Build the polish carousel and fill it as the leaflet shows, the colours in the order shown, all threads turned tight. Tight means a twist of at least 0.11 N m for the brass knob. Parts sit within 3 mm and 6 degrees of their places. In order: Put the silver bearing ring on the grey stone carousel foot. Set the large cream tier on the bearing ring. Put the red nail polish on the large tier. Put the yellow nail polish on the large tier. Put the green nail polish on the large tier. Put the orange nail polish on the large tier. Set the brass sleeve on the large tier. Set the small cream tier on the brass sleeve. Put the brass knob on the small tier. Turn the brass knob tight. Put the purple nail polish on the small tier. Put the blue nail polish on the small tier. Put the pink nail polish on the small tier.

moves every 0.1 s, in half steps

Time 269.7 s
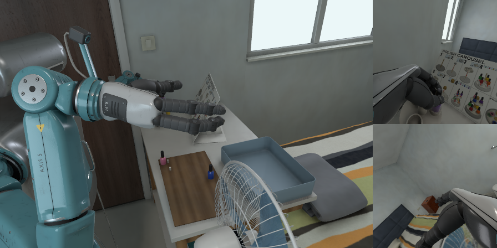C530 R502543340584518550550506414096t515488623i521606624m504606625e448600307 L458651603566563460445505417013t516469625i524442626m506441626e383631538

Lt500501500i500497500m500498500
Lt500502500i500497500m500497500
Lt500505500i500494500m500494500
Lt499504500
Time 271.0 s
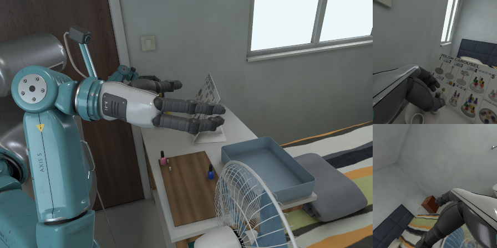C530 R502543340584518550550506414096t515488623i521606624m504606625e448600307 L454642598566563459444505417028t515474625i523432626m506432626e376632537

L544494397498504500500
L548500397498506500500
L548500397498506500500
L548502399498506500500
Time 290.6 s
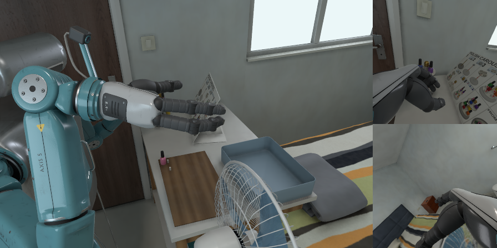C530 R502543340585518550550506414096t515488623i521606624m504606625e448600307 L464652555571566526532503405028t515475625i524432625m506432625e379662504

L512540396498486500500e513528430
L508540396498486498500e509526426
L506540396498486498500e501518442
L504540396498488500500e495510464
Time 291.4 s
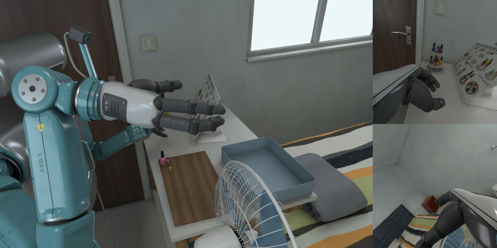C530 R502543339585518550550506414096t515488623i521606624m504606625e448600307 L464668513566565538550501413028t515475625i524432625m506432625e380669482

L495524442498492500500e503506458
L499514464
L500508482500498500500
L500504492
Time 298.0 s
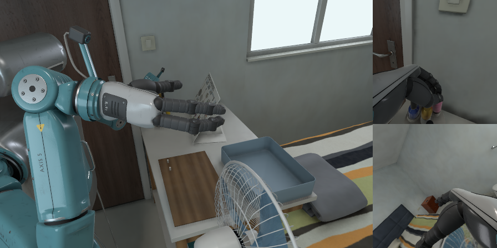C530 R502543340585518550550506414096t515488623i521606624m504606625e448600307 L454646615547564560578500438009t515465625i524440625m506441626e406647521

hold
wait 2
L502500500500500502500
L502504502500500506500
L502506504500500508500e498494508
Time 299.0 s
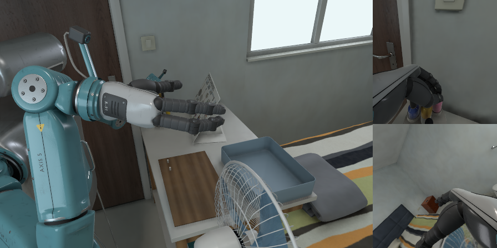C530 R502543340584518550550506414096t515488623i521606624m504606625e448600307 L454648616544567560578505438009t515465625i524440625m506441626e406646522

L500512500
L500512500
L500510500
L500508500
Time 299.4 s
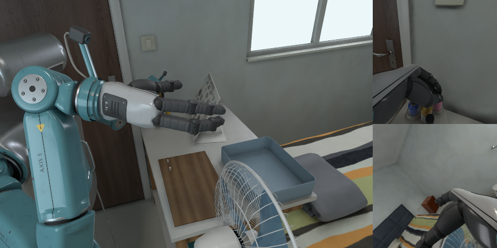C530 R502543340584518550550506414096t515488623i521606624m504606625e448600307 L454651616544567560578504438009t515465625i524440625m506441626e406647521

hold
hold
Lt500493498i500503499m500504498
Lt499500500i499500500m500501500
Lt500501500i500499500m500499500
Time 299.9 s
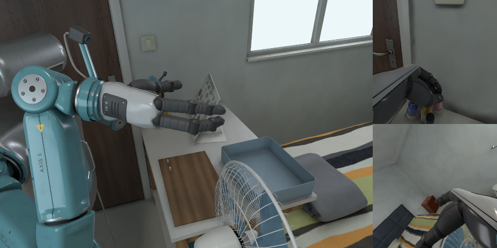C530 R502543340585518550550506414096t515488623i521606624m504606625e448600307 L454651616544567560578504438010t515465625i524440625m507441626e406647521

Lt500501500i500498500m500498500
Lt500502500i500498500m500498500
Lt500502500i500497500m500497500
Lt500505500i500495500m500495500
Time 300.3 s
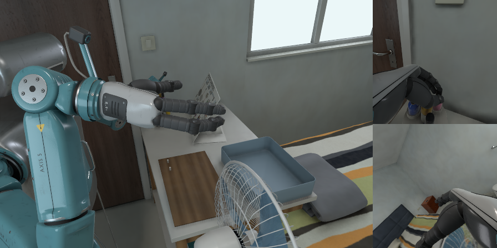C530 R502543340585518550550506414096t515488623i521606624m504606625e448600307 L454652616544567560578504438015t515467625i524437625m507439626e406647521

Li500497500
Li500499500m500498500
Li500501500
L498492498
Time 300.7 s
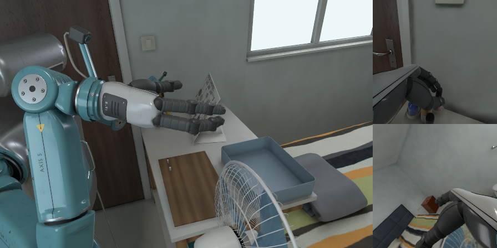C530 R502543340585518550550506414096t515488623i521606624m504606625e448600307 L454651616544567560578504438023t515472625i524434625m507434626e406647521

L494482494
L488466486
L484448478
L483440468
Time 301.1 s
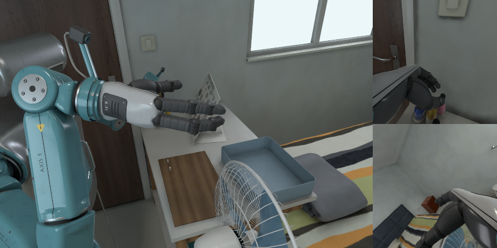C530 R502543340585518550550506414096t515488623i521606624m504606625e448600307 L452643612544567560578504438023t515472625i524435625m507434626e405647521

L485444458
L489458444500506500500e484514492
L493476434500520498500
L499498422498530498500
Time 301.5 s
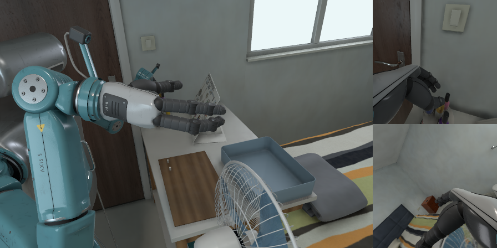C530 R502543340585518550550506414096t515488623i521606624m504606625e448600307 L450635600550566556572504431023t515472625i524435625m507434626e402650519

L507518412498534498500
L514530404498536496500e453546447
L516536402498536496500e449542445
L514536404498534496500e451536445
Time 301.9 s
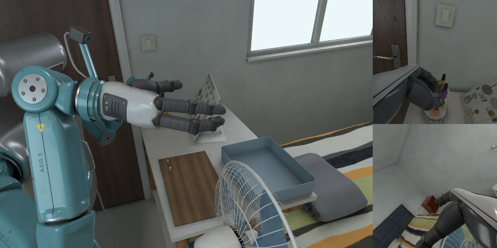C530 R502543340585518550550506414096t515488623i521606624m504606625e448600307 L453641579564565541553502415023t515472625i524435625m507434626e393660509

L514534408498532496500e453530447
L513528424498528496500
L509520448498520498500
L504512472498510500500
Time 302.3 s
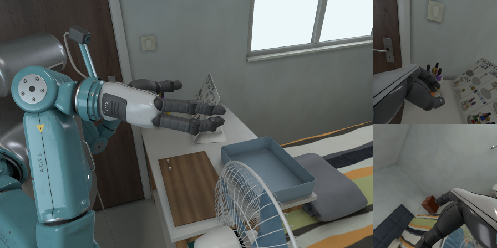C530 R502543339585518550550506414096t515488623i521606624m504606625e448600307 L455646565571564530539500408023t515472625i524435625m507434626e384665499

L502504488500504500500
L502500498
hold
hold
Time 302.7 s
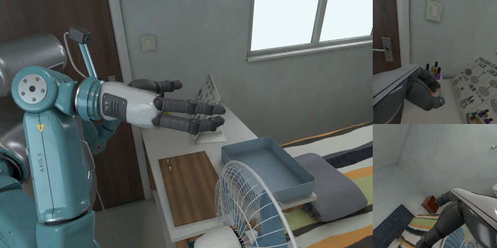C530 R502543340585518550550506414096t515488623i521606624m504606625e448600307 L455646564571564528537500407023t515472625i524435625m507434626e384665499

hold
hold
hold
hold
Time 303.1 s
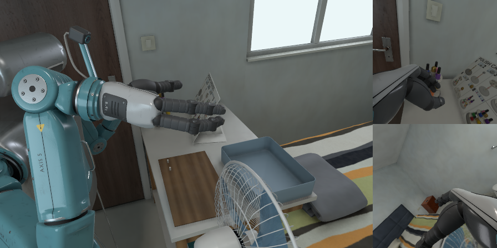C530 R502543340585518550550506414096t515488623i521606624m504606625e448600307 L455646564571564528537500407023t515472625i524435625m507434626e384665499

done
